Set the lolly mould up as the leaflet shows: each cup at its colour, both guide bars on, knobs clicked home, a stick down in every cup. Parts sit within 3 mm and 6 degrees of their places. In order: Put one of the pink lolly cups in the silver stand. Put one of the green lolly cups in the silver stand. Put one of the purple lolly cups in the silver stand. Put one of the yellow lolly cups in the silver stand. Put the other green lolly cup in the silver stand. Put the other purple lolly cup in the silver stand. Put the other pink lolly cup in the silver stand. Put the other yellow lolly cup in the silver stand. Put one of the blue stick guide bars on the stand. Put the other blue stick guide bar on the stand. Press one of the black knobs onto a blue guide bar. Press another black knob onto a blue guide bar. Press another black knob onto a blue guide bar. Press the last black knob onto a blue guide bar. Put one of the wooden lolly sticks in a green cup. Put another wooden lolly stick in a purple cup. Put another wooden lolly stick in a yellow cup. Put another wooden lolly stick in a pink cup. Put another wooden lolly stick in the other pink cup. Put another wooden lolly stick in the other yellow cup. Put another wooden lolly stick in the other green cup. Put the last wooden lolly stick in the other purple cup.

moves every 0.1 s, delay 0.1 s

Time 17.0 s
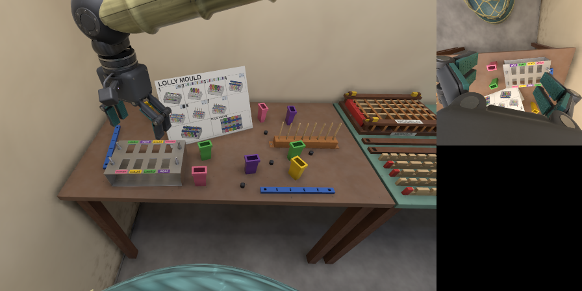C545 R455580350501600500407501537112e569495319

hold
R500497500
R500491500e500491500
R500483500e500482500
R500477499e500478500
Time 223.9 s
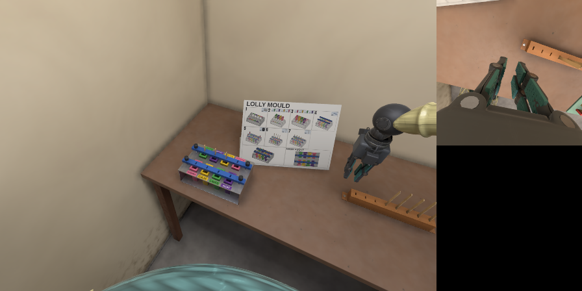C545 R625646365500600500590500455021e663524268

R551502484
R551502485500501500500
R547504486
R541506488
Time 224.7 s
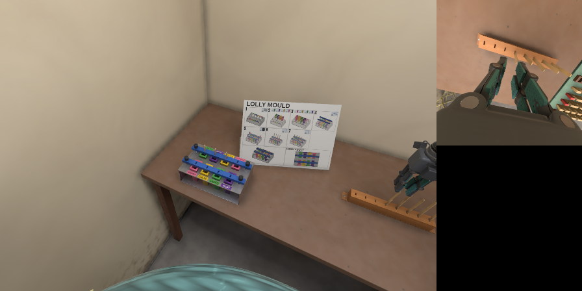C545 R660650355499600500589501455021e673532251

R502506499
hold
hold
hold
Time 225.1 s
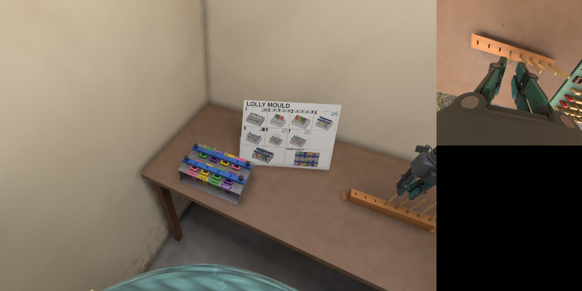C545 R663653354500600500589500455021e673534251

hold
R497507498501501499496
R495514496501501499495
R496516497
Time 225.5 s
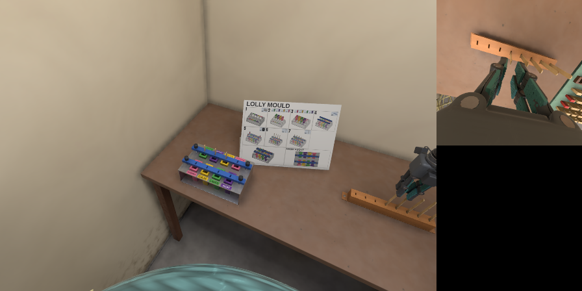C545 R662656353500600500589500454016e673534251

R498515500
R500514500
R500513499
R499507500
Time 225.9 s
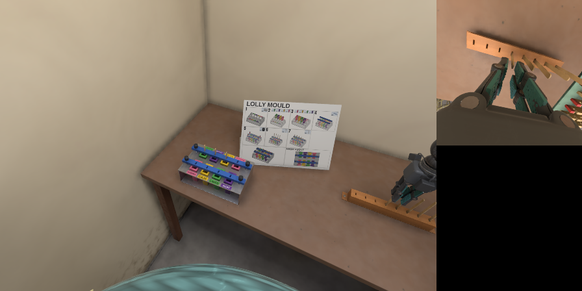C545 R661663353500600500589500454016e674537254

R499501500
R499499500
R499499500500500500484
hold
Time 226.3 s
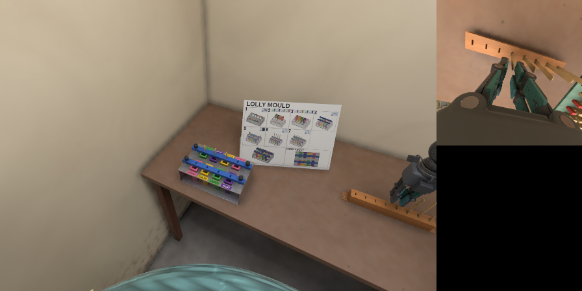C545 R661663353500600500589500454011e674537254

hold
hold
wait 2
R499493500
R499486500
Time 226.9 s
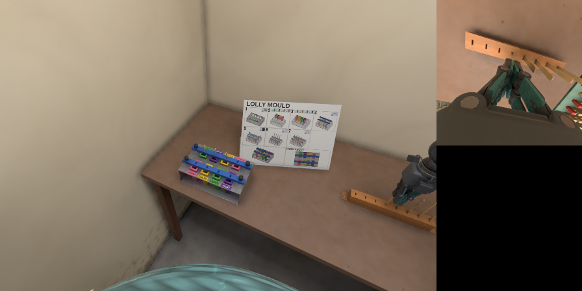C545 R661663353501600500589500454001e673536254

R499477499
R498471499
R496470500
R492473502
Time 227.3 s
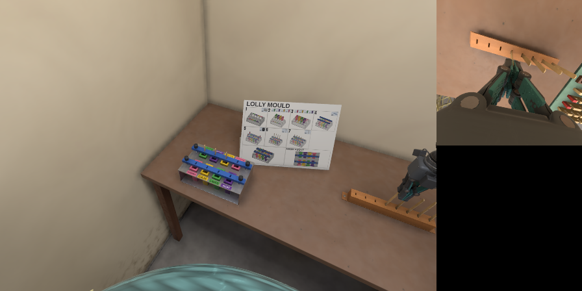C545 R661652353500600501589500454001e673532249

R477475507
R461477512499500500500
R451481515
R447486515
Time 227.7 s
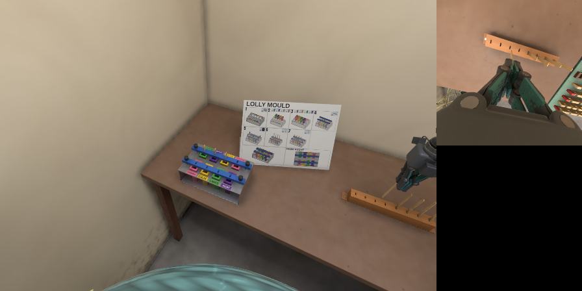C545 R651643356500600500589500454001e670527252

R447489515500499501500
R448490515
R448491515
R447490516
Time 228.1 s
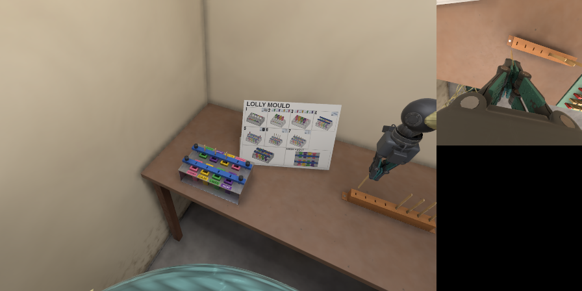C545 R629637362501600500589499455001e663520264

R446491516499499501500
R447491515
R448492515
R448491515
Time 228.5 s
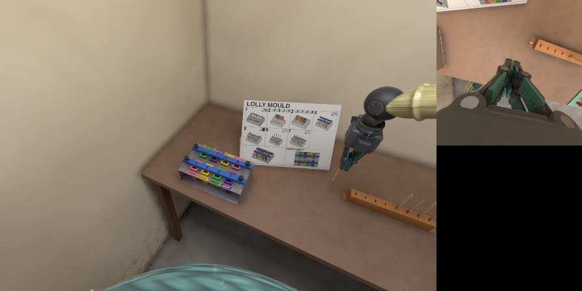C545 R603633370500600499589499455001e650513281

R447491516
R447491516500499500500
R448491515
R448491515
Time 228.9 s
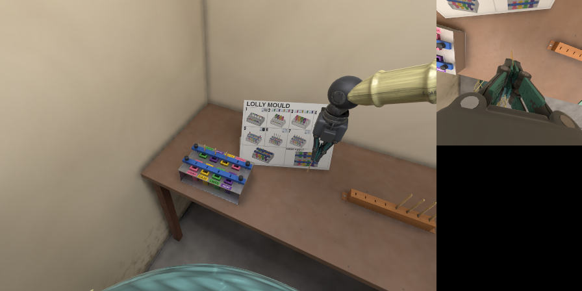C545 R579629377501600499590499456001e637509294

R448492515500500501500
R447492515
R448492515500499501500
R448492515
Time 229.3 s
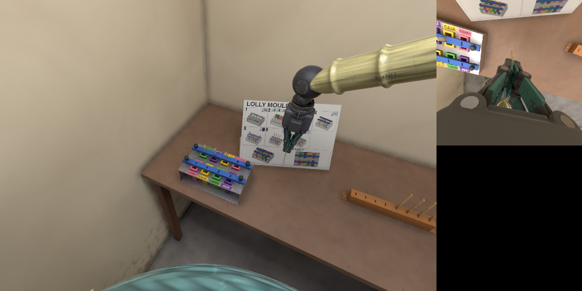C545 R559626382500600498590499456001e625507303

R449494515
R451497514500500500500
R456503513
R462509511500499501500
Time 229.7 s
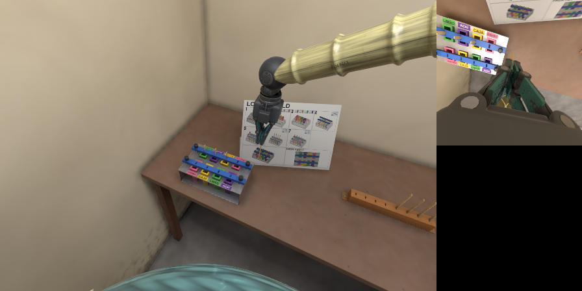C545 R534624390500600498590499457001e606508317

R470513509
R478516506
R484517504500500500500
R489515503
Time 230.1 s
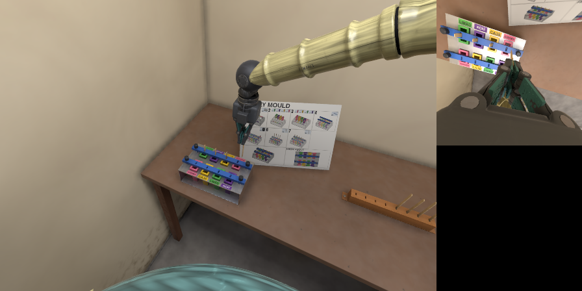C545 R522630393500600497591499458001e598513324

R495511502
R499508500
hold
R500501499
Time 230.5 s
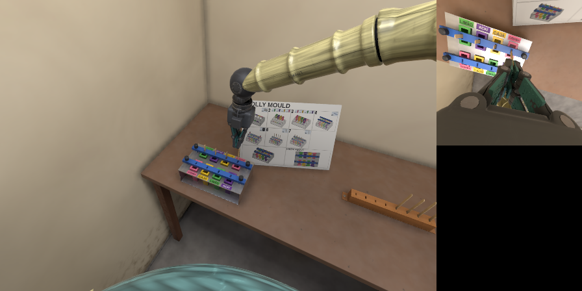C545 R520635394500600497591499458001e597515325

hold
hold
R500501500
R501503499499500500500
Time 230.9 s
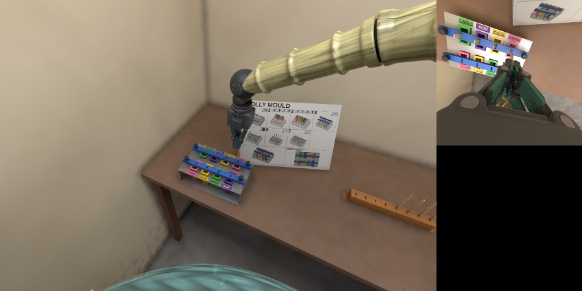C545 R520635394500600498591499458001e597515325

R501506499
R500509500
R499510500
R499511500
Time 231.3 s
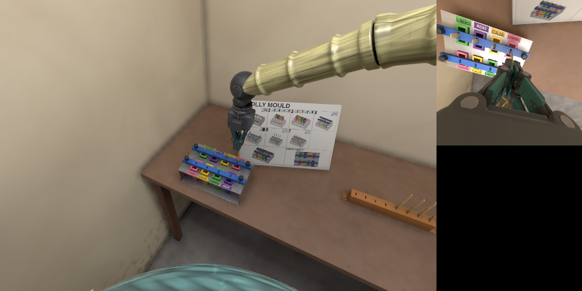C545 R520637394500600497591499458001e596517326

R500517500
R500525500
R500530500
R500532500
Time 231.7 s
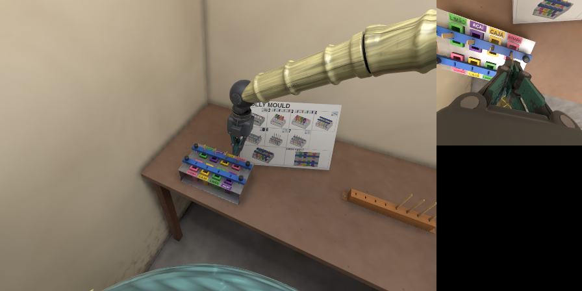C545 R520645394500600497591499458001e596521329

R499528500
R500522500
R500517500
R500513500
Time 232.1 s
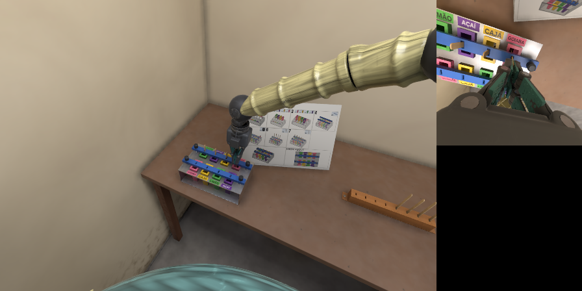C545 R520659394500600496591499458001e594529333

hold
R500501500
hold
hold
R500500500500500500510
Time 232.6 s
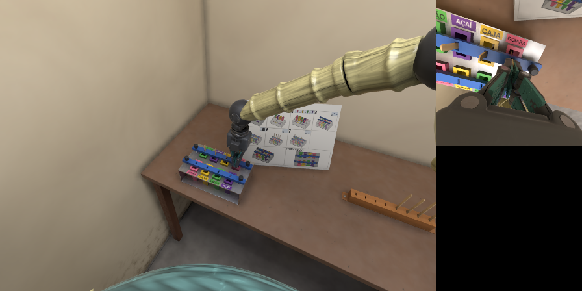C545 R520661394500600497591499458001e593530334

R500500500500500500509
hold
hold
R499494500
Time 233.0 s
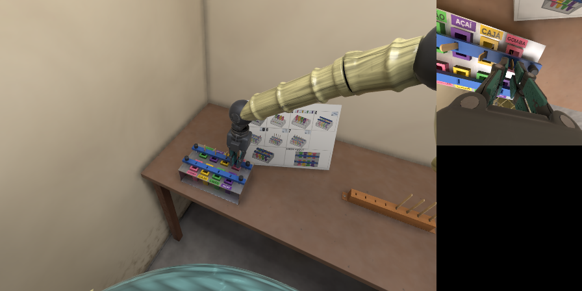C545 R520661394500600497591499458015e593530333

R499483500
R503473499e505482491
R508468497e509479487
R520471494e519480483
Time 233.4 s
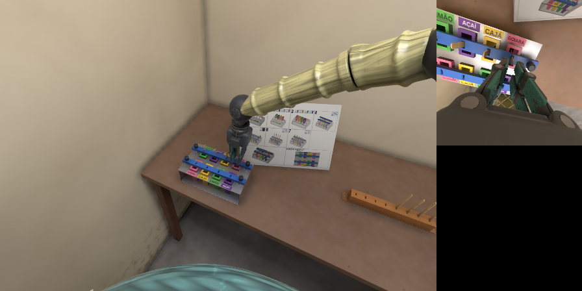C545 R521655393500600497591499458015e595526331

R536480489e530483479
R548488487500501500500
R551495485
R550498485500500500503
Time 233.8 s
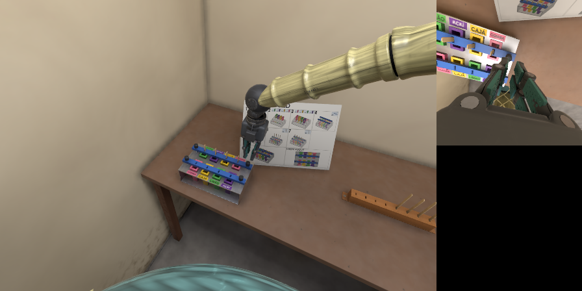C545 R538645389499600497590499457015e610517320

R551499485500500500503
R551499485
R551500485
R551501485500500499500
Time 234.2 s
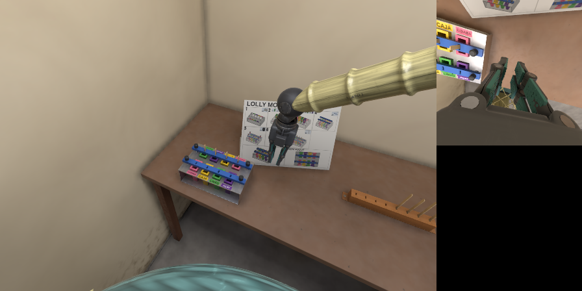C545 R560644382499600498590500457018e627516308

R551500486
R550500485
R550500485500501499500
R550501485
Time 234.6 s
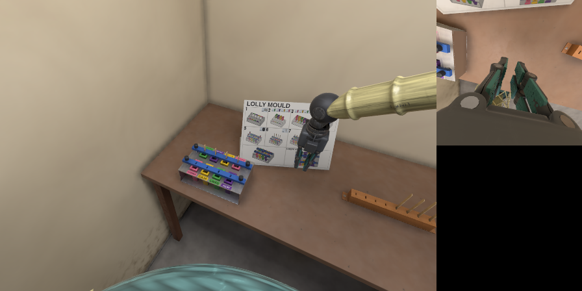C545 R583644375499600498590500457018e641516295

R551501485
R551500486500500500503
R551500485500500500503
R551500485500501499500
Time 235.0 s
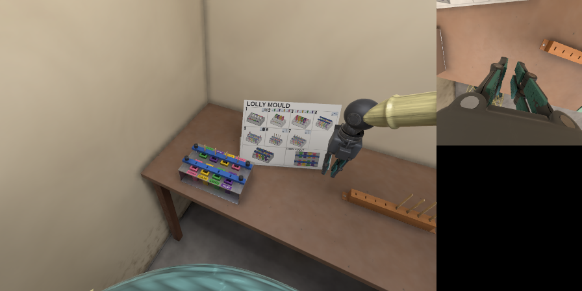C545 R606645369499600499590500456021e654519280

R550501485
R549500486
R550500485501500499500
R551501485
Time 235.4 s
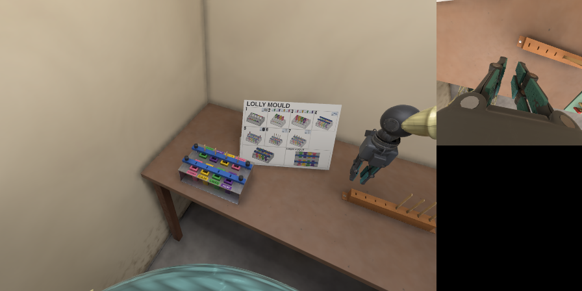C545 R628645362499600499589500455021e664522265

R551502485
R549501486
R549502486
R545504487500501499500
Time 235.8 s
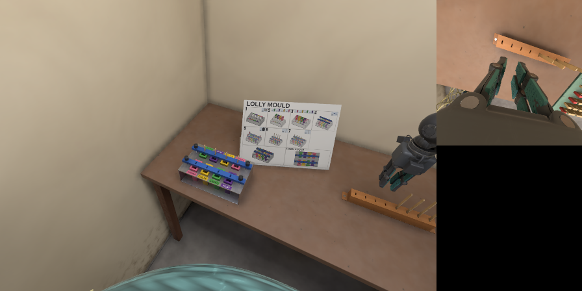C545 R651646356499600500589500455021e671527252

R539506489
R532508491
R523510493
R515510495
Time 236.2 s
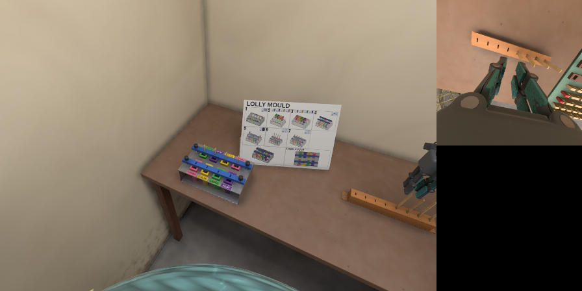C545 R667649351500600500589500455021e674532246

R507509498
R502506500
hold
hold
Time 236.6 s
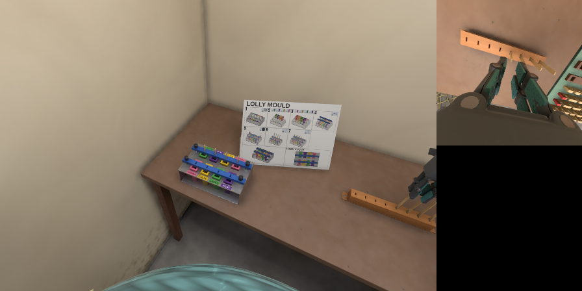C545 R670652350500600500589500455021e674533246

hold
hold
R500507502500501500496
R500515504500501500495
R500517503
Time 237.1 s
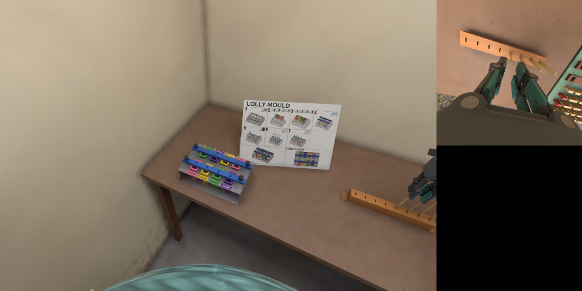C545 R671655351500600500589500454017e674535249

R500515502
R499514500
R499511500
R499507500
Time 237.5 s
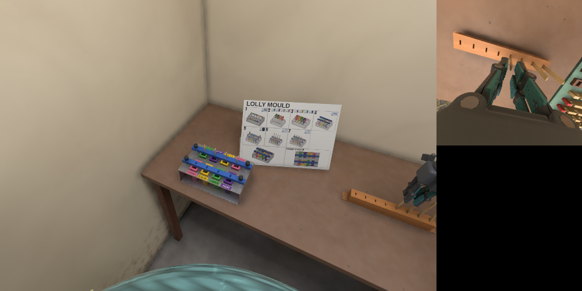C545 R671661352500600500589500454016e674537251

hold
hold
R499498500501500500484
R499499500
